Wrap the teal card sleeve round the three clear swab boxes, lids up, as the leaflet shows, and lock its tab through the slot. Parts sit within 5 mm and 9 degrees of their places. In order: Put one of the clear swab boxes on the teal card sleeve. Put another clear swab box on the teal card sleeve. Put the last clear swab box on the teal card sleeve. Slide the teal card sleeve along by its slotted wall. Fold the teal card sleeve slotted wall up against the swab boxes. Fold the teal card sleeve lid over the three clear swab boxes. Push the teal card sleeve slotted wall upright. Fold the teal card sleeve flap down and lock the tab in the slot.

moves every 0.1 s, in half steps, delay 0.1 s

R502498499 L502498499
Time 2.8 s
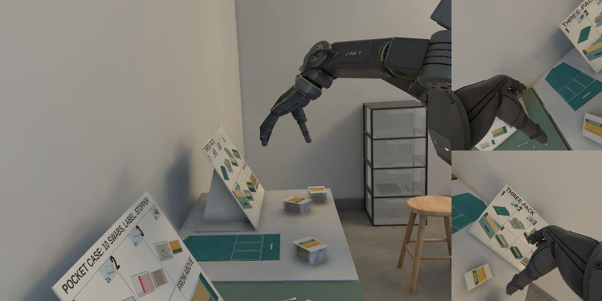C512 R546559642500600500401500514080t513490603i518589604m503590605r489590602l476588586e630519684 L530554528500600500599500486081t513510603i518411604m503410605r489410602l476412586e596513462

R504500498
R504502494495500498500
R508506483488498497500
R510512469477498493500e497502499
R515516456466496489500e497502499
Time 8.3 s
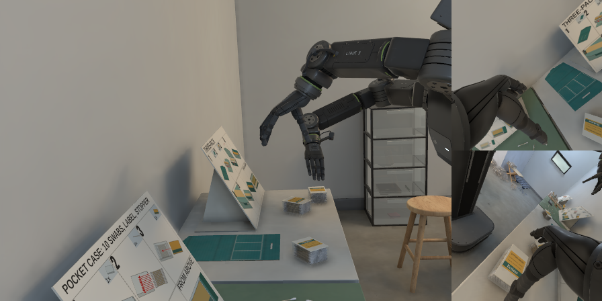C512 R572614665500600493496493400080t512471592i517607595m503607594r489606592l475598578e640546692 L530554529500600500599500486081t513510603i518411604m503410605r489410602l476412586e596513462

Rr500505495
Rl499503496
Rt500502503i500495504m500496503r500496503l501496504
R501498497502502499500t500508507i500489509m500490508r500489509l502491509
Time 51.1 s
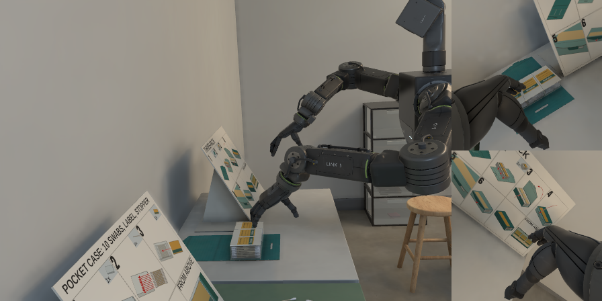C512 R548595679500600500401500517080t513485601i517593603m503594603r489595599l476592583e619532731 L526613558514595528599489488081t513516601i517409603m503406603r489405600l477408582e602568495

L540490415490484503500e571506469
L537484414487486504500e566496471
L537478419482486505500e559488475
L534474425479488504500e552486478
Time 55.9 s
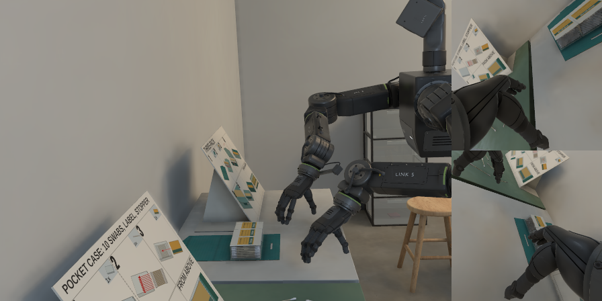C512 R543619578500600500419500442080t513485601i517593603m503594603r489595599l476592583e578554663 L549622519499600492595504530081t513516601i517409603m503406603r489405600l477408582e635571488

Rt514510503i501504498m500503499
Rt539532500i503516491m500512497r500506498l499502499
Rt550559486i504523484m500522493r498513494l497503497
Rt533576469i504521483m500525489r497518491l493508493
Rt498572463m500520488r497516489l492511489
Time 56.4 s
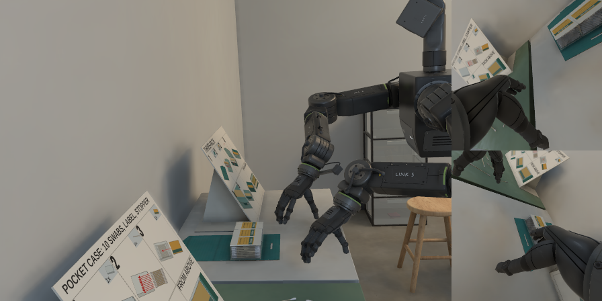C512 R543619578500600500419500442073t561526596i520611592m503612598r488604596l474594582e578554663 L549622519499600492595504530081t513516601i517409603m503406603r489405600l477408582e635571488

Rm500511491l494507492
Ri501504496m500506494r499508493l497503496
Rt491507496r499505495l498501498
Rt494503499i500501498r499504496 Li500497498
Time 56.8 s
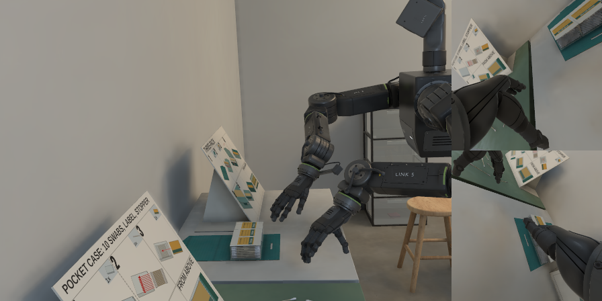C512 R543619578500600500419500442026t551584564i522617585m503628587r486620584l467602573e578554663 L549622519499600492595504530081t513516601i517409603m503406603r489405600l477408582e635571488

Ri500501499r500502497 Lt500499501i500498499m500506501r500501500
Rt498501500i500502497r500502497 Lt500498501i498499499m500526498r500517502l500507504
Lt500496502i496501500m501547482r501549490l502533507
Rt500501499i500500499 Lt500496502i496501500m502547465r502556468l505555490
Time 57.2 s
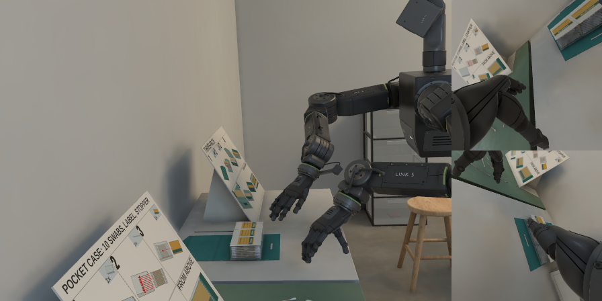C512 R543619578500600500419500442025t547587564i522619583m503628586r485620584l466603572e578554663 L549622519499600492595504530081t513515601i516410604m503424603r489417602l477413585e635571488

Ri500499500 Lm501529467r502538456l505548469
Ri500499500 Lt500498501r501513467l502525463
Ri500503496r500502497 Ll501506479
Rt501500500 Lm500501495r500500496l501500492
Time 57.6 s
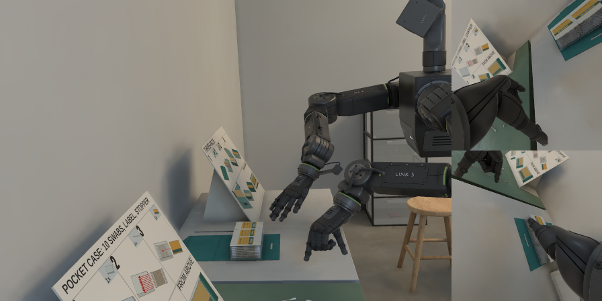C512 R543619578500600500419500442022t547587563i522616587m503628586r485620585l466603572e578554663 L549622519499600492595504530061t513511603i513412604m505463567r491466558l481468555e635571488

R501502502 Lr500500498l500500497
R498520501e504524498
R494542501e508554494 Ll501500499
R491566500t499501500e515584490 Ll501500499
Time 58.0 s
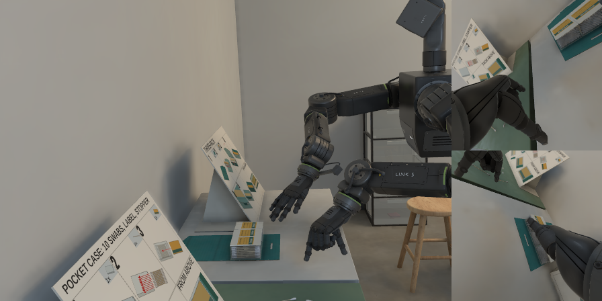C512 R542621578500600500419500442024t548587563i522618584m503628586r486619585l466603572e578557663 L549622519499600492595504530060t513511603i513412604m505464563r491466555l481468551e635571488

R487578502i500499500e522596491
R489574501i501502497e526590489
R494560501e525574492
R498544501e521556492
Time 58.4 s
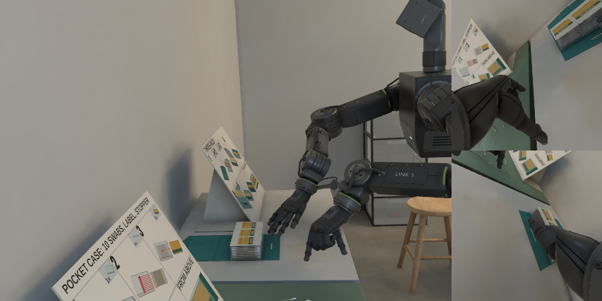C512 R540633577501600500419501442023t547587562i522617586m503628586r486619585l466603571e582571661 L549622519499600492595504530060t513511603i513412604m505464563r491466555l482468550e635571488

R501532502i500503496e517544494
R501524502e515534495
R502522504e513530496
hold
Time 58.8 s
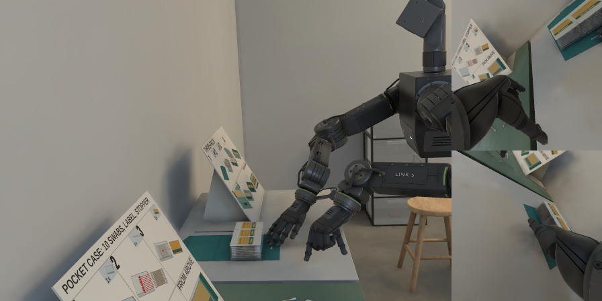C512 R540638577500600500419500442024t547587562i522618584m503630585r486620584l466603571e584578661 L549622519499600492595504530060t513511603i513412604m505464563r491466555l482468550e635571488

R502514504i500502497m501499502
Ri500502497m501498503r499502498
Ri500499501
Ri500501497m501496504r499501498
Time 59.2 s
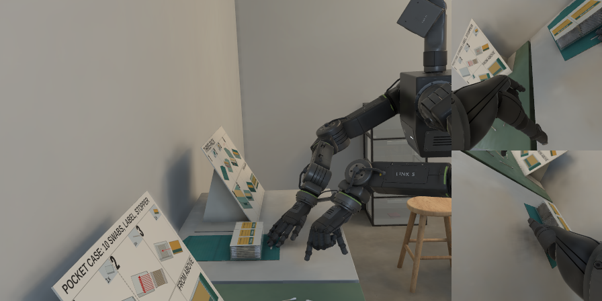C512 R540639577498600499419497442026t547587562i522620582m504632582r486622582l466603571e585579661 L549622519499600492595504530060t513511603i513412604m505464563r491466555l482468550e635571487

Ri500501497r499501498
R506506499i500501497m500495505r499501498
R513504498i500501497m500496505r499501498e505508493
R522502495i500500497m500495506r499500498e510518493
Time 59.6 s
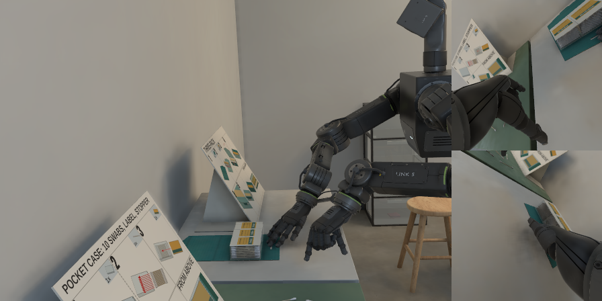C512 R540639577498600498419497442026t547587562i522621581m503631582r485622581l466603571e585580661 L549622519499600492595504530060t513511603i513412604m505464563r491466555l482468550e635571487

R532502493i501500497m501494507e515528495
R544502489i501500497m502495506r500500497e520536495
R557502485i501503495r501499498e522538495
R573502481i500502499m503494507r501500501e520534495
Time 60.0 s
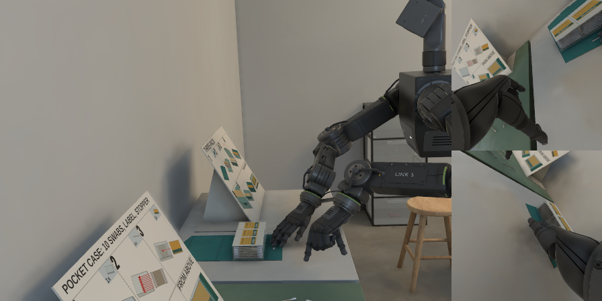C512 R545639576499600499418498442027t547587562i523621578m502632581r484623579l466603571e588585661 L549622519499600492595504530060t513511603i513412604m505464563r491466555l482468550e635571487

R588502476i500499504r501502499e518528491
R599502470m504493508r500499503e516524487
R605502469r500499503
R601504469m504493509r500498503
